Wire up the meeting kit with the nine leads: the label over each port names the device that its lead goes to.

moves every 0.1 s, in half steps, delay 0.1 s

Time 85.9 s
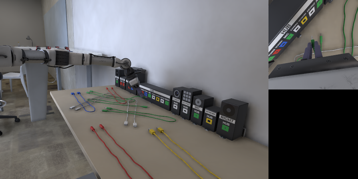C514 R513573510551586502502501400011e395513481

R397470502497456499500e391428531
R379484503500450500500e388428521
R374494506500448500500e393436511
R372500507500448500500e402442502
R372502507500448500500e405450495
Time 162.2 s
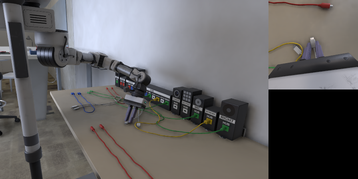C514 R496591445471587459418500558016e446523527

R501446502500498500500
R503420505500484500500e481460511
R507410512500466500500e463452517
R511426523498448501500e443460521
R516450535498436501500e427470526
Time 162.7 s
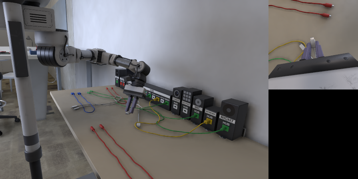C514 R497574447479587455410500543016e438514530

R519470545498430501500e418474522
R522480550500428500500
R522488554500428500500
R523494556500428500500e424474509
R522498559500428500500e433468504
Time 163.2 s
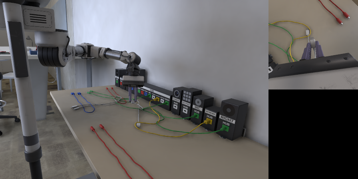C514 R502567459510586450402500480016e417508534

R521500560500428500500e440466500
R522500561500426500500e448462498
R520504562500426500500e458458495
R520504562500428500500e468454493
R518504563502428499500
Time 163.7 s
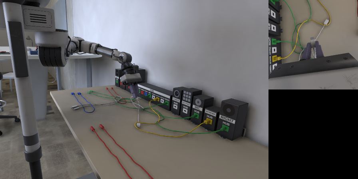C514 R507567476539586466435499424016e405497534

R519504565502428499500
R518506566500426500500
R517508564500426500500
R517508564502426499500
R517508564502426499500
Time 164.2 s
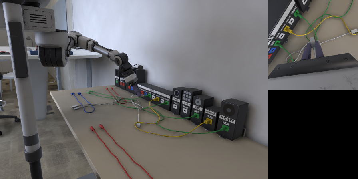C514 R512569492551586497495500400016e405493533

R519510565500428500500e535518505
R525518571500432500500e546520503
R533528578502440499500e550526503
R542540568502462499500e548534502
R548544551e542534501
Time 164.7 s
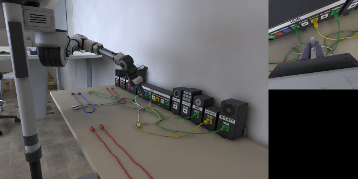C514 R519574511545585527552500414016e416500534

R540538533500498500500e532530500
R525524520e516518500
R512512509e509508499
hold
hold
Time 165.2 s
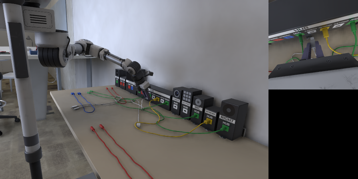C514 R526581518544585528554500416016e421504534

hold
hold
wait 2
R503500501
R507498500
R512498500499500498500
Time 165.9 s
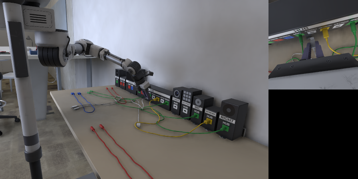C514 R526581518544585528554500416016e421504534

R513498502
R510500506
R510500506
R510500506
R510500506
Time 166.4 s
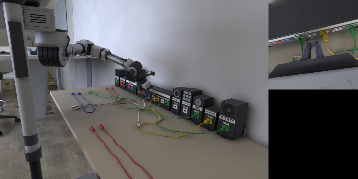C514 R529581519545585528554499416016e423505534

R510500506
R510500506
R511500507
R515500510
R519500512
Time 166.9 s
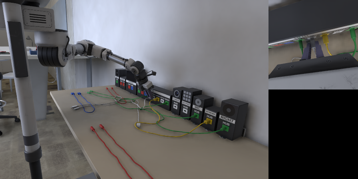C514 R531581520543586527554499416016e424505533

R520500514
R522500515
R522500515e512500497
R501502502502500499500e500502500
R501502502501500497500
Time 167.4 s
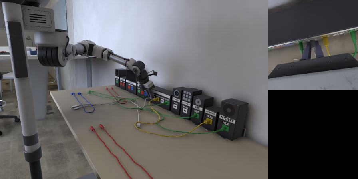C514 R532581520542587527554499416016e425505533

hold
hold
hold
hold
R500500500502500496500
R497500499
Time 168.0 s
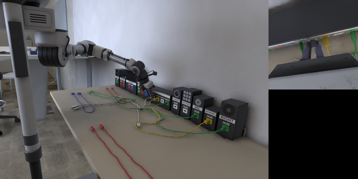C514 R532581520544586527554499416016e424506533

R497500499502500499500
hold
hold
R497500499500500500511
hold
hold
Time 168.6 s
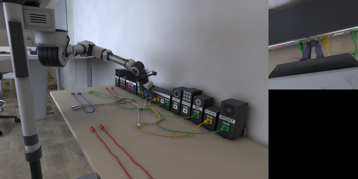C514 R532581520545585528554499416016e424506534

hold
R493486495
R483462487
R474446467498506501500e477462500
R470446441498520501500e476460498
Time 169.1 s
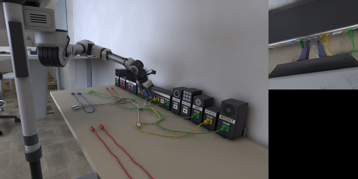C514 R529576518545585528554499416027e421502534

R472460424501538502500e468464500
R476478419500558500500e465478499
R481490419498572501500e468486500
R483494419498576501500e475492501
R483496419498576501500e484496500
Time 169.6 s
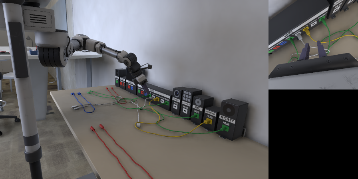C514 R523568498552586505510500401027e413496533

R482500418500578500500e496504500
R481500419500578500500
R479500420501578502500
R480502421501576502500
R480502421500578500500e532536503
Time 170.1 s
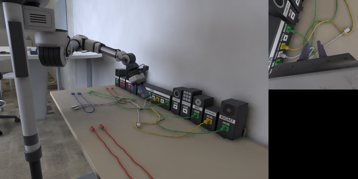C514 R518568477542586472444500417027e416501534

R475502422500578500500e541538499
R475502424500578500500e554538497
R475506424500576500500e562534492
R476512426500576500500e572530488
R476520431500566500500
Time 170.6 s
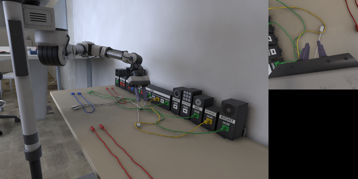C514 R512570457514587452404500472027e430510532

R482530437500548500500
R484544449500530500500
R494540473
R499530491e510506497
Re503496501
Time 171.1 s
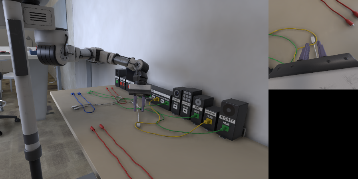C514 R508578444498586450400500504027e440516530

R500502500
hold
hold
hold
hold
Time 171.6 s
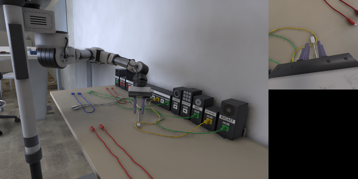C514 R508579444498587450400500504027e440516530

hold
R504508486
R507520473
R509532464503498501500
R509540464
R508540474500498500500e525516488
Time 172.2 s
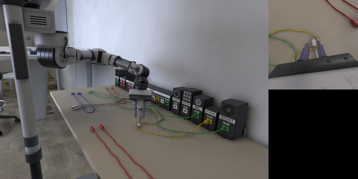C514 R510584438498587451400500503027e446518527

R503538489e510516494
R498526497
R496516500
R492518502
R491518508
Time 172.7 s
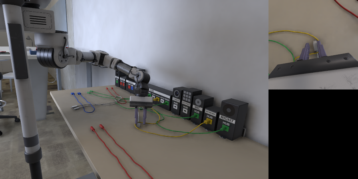C514 R510589436499587450400500502027e447521526

R492516514
R500514521
hold
R500504507
hold
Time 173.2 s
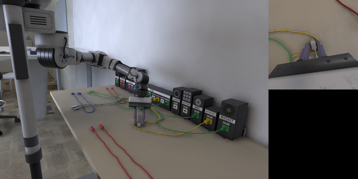C514 R509591438499587450400500502027e445522527

hold
hold
hold
hold
R499504503502500499473
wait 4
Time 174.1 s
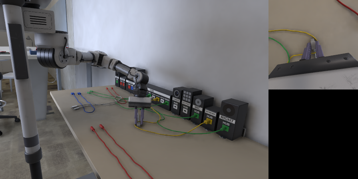C514 R509591439499587450400500502016e445521527

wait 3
R501474502
R504446502502496499500e494464506
R514432508500476500500e484452509
R525438515499454503500e477450509
R537456525498438501500e473454509
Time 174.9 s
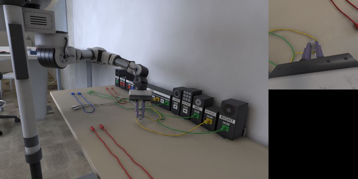C514 R512579441507587451401499485016e442513529

R545474529500430500500
R547486533500426500500
R546486536499426498500
R547492537501426497500
R546496540502426499500
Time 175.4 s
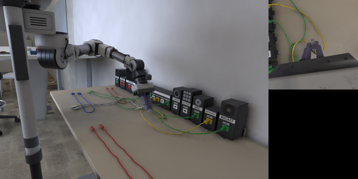C514 R524574449536587465431500428016e438502529

R546496540500426500500
R546498540499426498500
R545498541499426498500
R542500540502426499500e542504485
R542500540502424499500e551506480
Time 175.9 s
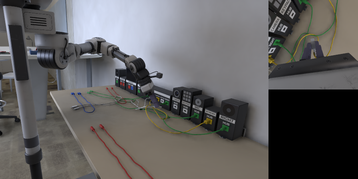C514 R535573460550586495490500401016e445501526

R542502540502424499500e558510473
R540506541500426500500e556510472
R541508543502430499500e559508466
R548520544502448499500e548518472
R555532542500470500500e536528479
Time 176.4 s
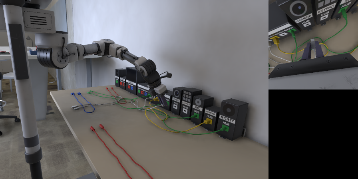C514 R547575471545586526549500413016e460504519

R544532532500486500500e522522487
R528524521
R514512508
R504504502
hold
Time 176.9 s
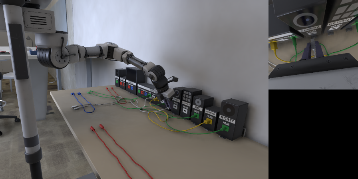C514 R554581476543586528555500416016e463508517

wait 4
R503500501
R507498500497500499500
R511498498
R512498500498500501500
R511498503
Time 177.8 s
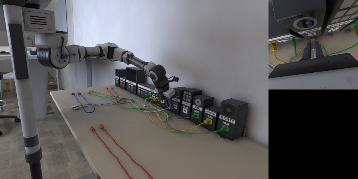C514 R556580476543586527554499416016e464508517

R510500506
R510500506
R510500506
R510500506
R508500507
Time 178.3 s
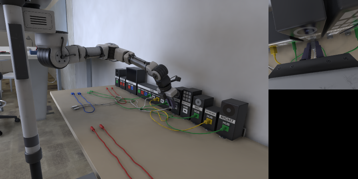C514 R558581478542586527554499416016e464509516

R508498507
R512498509
R515500510
R519500512
R521500513
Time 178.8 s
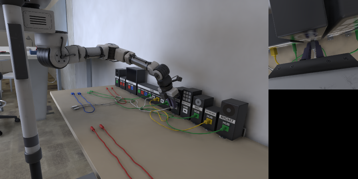C514 R559580479541587526555500416016e465509516

R522500515e506496494
R522500515
R501502502500500500500
R503500501501500497500
hold
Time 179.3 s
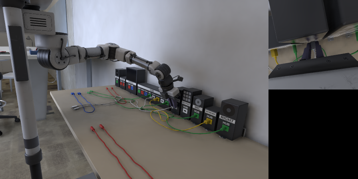C514 R560580479541587526554500416016e465509515

R503500501501500497500
hold
hold
R500500500501500495500
R499500498
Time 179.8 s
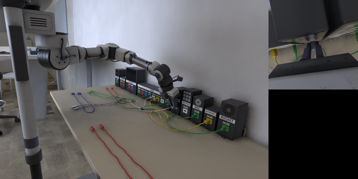C514 R560580479542587527554499416016e465509516

hold
hold
hold
R499498498500500500510
R499498498500500500508
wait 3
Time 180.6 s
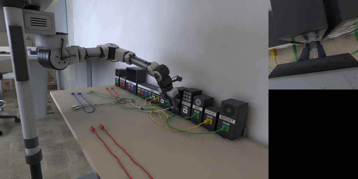C514 R560580479543586527554499416024e465509516

hold
R493488500
R481466495
R464452505
R445454529e448464530
R432464562499498503500e423464542
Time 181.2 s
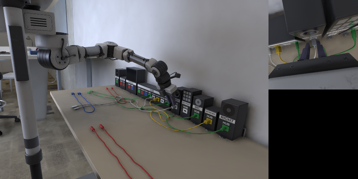C514 R554573479543586527554499416024e458504520

R423476586499494503500e405474548
R418486598500484500500e399484545
R417492604500474500500e403486536
R419494607500466500500e411488526
R420496609501460502500e415486521
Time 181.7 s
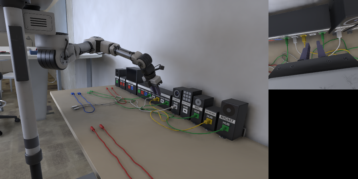C514 R533568503539586533565499424024e433499530

R417498608501458502500e421490516
R417498608501458502500e425494511
R419498607500458500500e428496507
R419500607500458500500e430494503
R419500607498458501500e436496500
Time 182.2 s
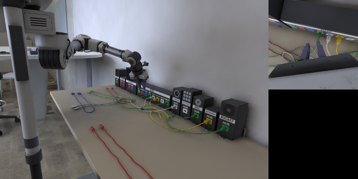C514 R512567532524586545589499454024e412497533

R417502608499458503500e437498499
R419502607501458502500e443500498
R418502605501458502500e450502497
R418502605500458500500e456502496
R418504605500458500500e463504496
